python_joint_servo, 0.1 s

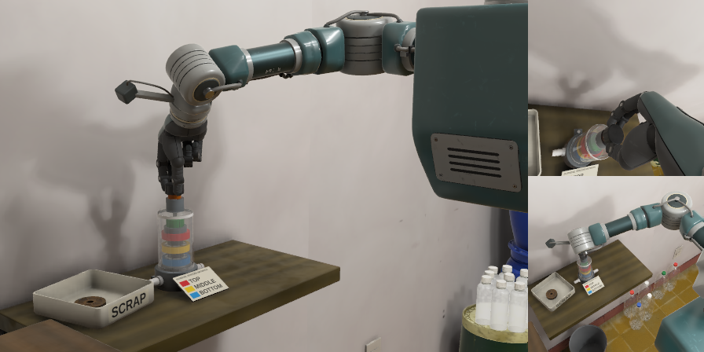R joints 96 5 -100 85 -122 93 -73, 591 96 177, 4 -2 -100, 89 -45 4, 21, tips 11 29 124, 25 63 125, 8 68 125, -10 43 56, -22 42 50. Torso joints 733. Base. Camera -335 798 412, 70 -69 -19, -70 -71 0
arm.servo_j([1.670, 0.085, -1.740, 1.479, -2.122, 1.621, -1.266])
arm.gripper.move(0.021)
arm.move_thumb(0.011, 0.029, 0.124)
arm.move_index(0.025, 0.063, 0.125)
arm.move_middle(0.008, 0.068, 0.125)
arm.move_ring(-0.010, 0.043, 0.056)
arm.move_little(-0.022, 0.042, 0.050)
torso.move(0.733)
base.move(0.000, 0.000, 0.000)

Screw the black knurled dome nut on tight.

arm.servo_j([1.677, 0.109, -1.740, 1.508, -2.127, 1.593, -1.303])
arm.gripper.move(0.011)
arm.move_thumb(0.012, 0.031, 0.123)
arm.move_index(0.024, 0.063, 0.124)
arm.move_middle(0.008, 0.067, 0.125)
arm.move_ring(-0.010, 0.042, 0.056)
arm.move_little(-0.022, 0.042, 0.051)
